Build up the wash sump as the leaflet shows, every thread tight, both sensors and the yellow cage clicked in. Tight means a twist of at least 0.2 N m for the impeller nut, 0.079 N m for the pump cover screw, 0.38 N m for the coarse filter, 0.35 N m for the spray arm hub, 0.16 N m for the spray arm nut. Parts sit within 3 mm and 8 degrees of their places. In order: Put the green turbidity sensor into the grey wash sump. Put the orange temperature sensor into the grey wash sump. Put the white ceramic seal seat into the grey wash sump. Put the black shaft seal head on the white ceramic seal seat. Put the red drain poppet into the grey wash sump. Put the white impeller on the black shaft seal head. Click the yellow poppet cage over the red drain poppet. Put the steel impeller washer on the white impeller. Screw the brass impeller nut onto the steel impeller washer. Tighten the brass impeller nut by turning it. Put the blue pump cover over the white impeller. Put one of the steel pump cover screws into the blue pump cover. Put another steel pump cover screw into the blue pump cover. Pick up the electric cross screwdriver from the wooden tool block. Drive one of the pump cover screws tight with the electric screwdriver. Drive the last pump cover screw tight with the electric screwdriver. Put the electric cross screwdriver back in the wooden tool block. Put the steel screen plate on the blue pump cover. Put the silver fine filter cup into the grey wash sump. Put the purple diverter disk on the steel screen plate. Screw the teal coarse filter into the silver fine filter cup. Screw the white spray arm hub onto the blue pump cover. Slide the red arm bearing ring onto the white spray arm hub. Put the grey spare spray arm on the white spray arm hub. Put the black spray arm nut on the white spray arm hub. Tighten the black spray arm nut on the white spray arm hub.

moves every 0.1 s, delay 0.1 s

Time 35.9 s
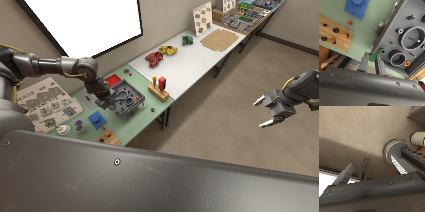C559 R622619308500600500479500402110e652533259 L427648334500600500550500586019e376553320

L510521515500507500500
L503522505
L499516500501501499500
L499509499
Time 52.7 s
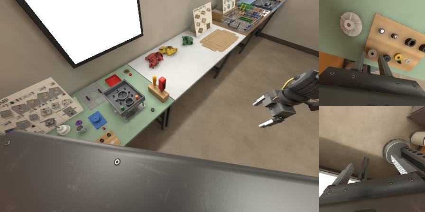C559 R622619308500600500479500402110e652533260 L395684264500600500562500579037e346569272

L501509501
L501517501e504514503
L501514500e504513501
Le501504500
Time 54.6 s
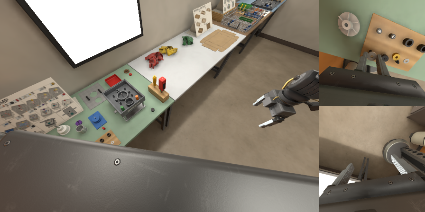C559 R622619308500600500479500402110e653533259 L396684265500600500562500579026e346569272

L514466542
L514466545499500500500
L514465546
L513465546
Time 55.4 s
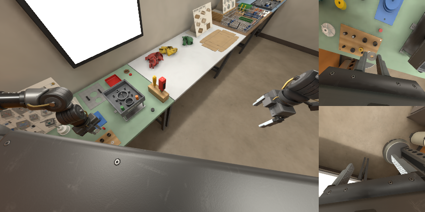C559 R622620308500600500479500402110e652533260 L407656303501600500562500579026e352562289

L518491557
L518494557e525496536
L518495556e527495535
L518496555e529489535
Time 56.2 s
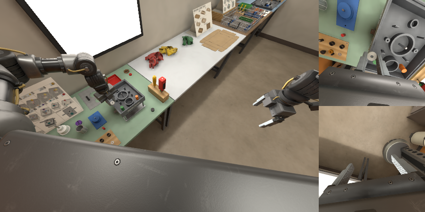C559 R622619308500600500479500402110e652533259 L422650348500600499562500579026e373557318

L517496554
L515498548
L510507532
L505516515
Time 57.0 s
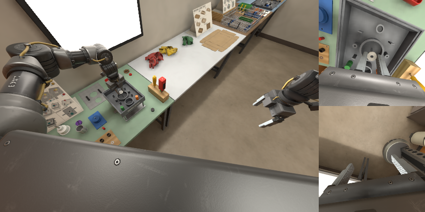C559 R622620308500600500479500402110e652533259 L429654371500600500562500579026e392560331

hold
hold
L500500500
hold
hold
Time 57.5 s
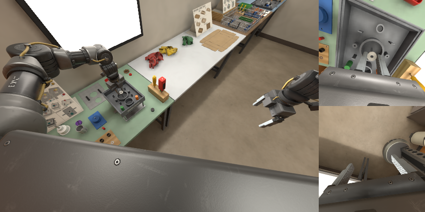C559 R621620308500600500479500402110e652533259 L429655371500600500562500579026e392560331

hold
hold
L500502500
L499504500
L499506499
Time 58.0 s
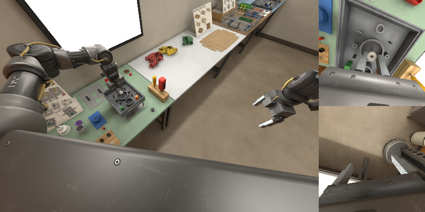C559 R622620308500600500479500402110e652533259 L429655371500600500562500579026e392560331

L500507499
L500510500
L500513500
L500518500
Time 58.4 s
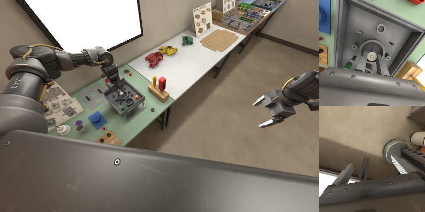C559 R622619308500600500479500402110e652533259 L429658371500600500562500579026e393562331

L500522500
L499522500
L500518500e505508501
L500510500
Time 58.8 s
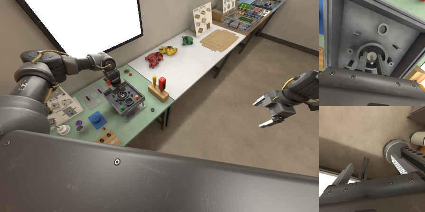C559 R622620308500600500479500402110e652533259 L429665371500600500562500579026e395567331

hold
hold
hold
L500501500500500500510
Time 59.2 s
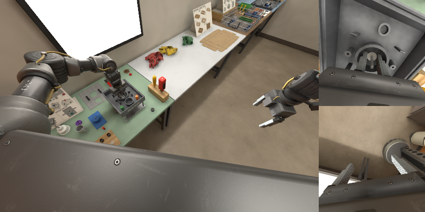C559 R622619308500600500479500402110e652533259 L429668372500600500562500579026e396568331

L500501500500500500507
hold
hold
hold
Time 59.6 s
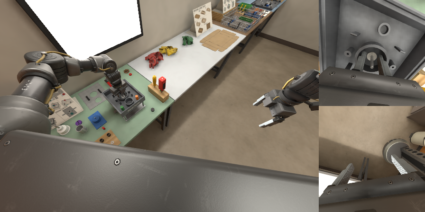C559 R622619308500600500479500402110e652533259 L429668372500600500562500579033e396568331

hold
L499499500
L499492500
L500482500
L500469500
L500463499
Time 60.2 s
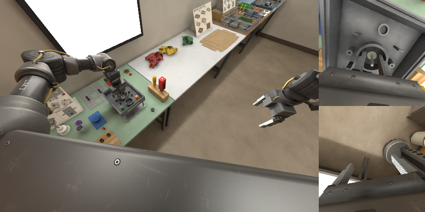C559 R622619308500600500479500402110e652533259 L429665371500600500562500579033e395566331

L500473500
L500489500
hold
hold
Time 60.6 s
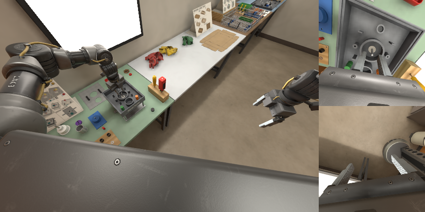C559 R622619308500600500479500402110e652533260 L429655371500600500562500579033e392560331

hold
L497490495500501500500
L493482488500502500500
L482484475500503500500
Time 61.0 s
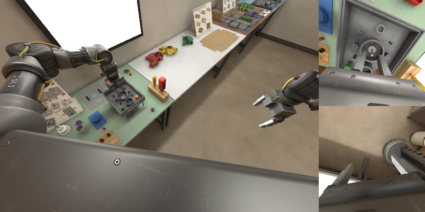C559 R622619308500600500479500402110e652533259 L429654371500600500562500578033e391559330

L473493462500505500500
L467501454500506500500e458497470
L468505451499506500500e460497468
L471510449499506500500e462500466
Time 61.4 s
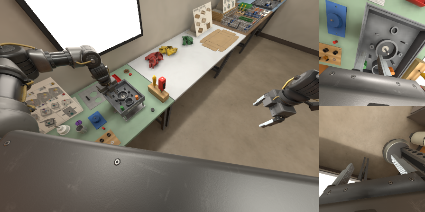C559 R622620308500600500479500402110e652533259 L419650358500600501567500574033e377557321

L474513448499507500500
L478515449500507500500
L479517448500506500500
L482518447500506500500
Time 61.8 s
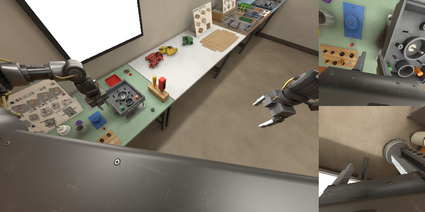C559 R622620308500600500479500402110e652533259 L408655337500600500574500568033e363558307

L485518446499506500500
L489519446499506499500
L492519445500506499500
L495519445500507500500e487505475
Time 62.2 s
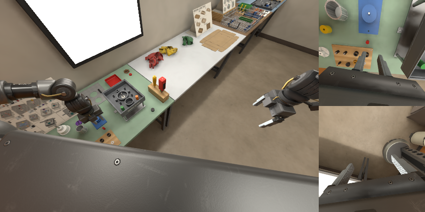C559 R622619308500600500479500402110e653533259 L402662315500600500579500561033e354561294

L498519445500507500500e492506480
L501520445500506500500
L504520445500506500500
L507519448500506500500
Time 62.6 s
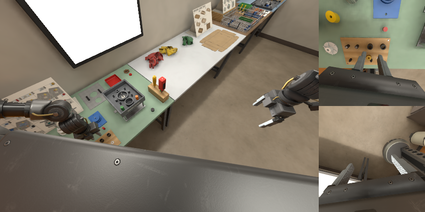C559 R622620308500600500479500402110e652533259 L401671292500600500585500553033e350565285

L508519453500505500500
L506520470500504499500
L503521486
L501516497
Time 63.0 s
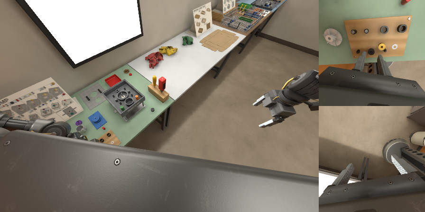C559 R622619308500600500479500402110e652533260 L404679274500600500588500547033e350571281

L500508500
hold
L501500500
hold
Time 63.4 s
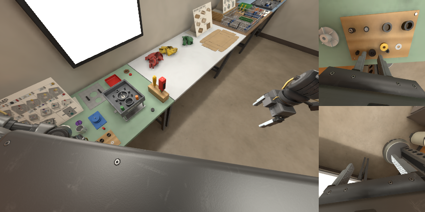C559 R622619308500600500479500402110e652533259 L404683273500600500589500546033e350574281

L500500500
hold
hold
hold
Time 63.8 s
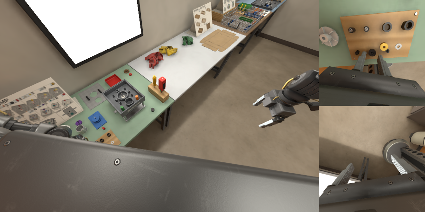C559 R622619308500600500479500402110e652533259 L404683273500600500589500546033e350574281

L500507501
L500513501
L500515501
L500512500
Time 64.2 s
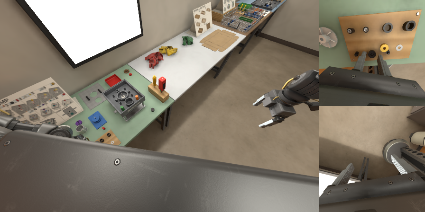C559 R622619308500600500479500402110e652533259 L404686273500600500589500547033e351576282

L500507500
hold
hold
hold
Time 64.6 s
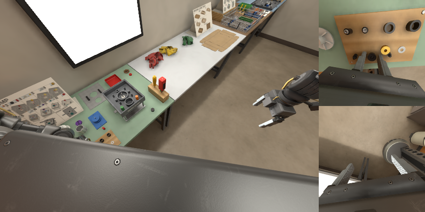C559 R622619308500600500479500402110e652533259 L404689273500600500589500546033e352578282

L500499500500500500466
hold
hold
hold
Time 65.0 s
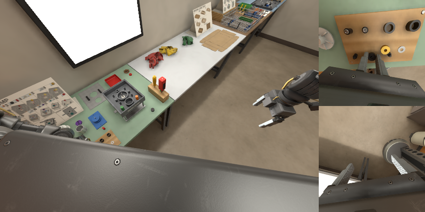C559 R622619308500600500479500402110e652533259 L404689273500600500589500547022e352577282

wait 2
L500488501
L501476505
L504469516e499482508
L508468528
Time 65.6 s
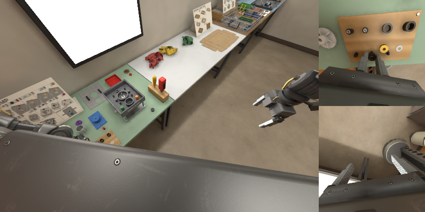C559 R622619308500600500479500402110e652533259 L404684274500600500589500546022e351574281

L510467537
L511466541
L510465542
L510465542
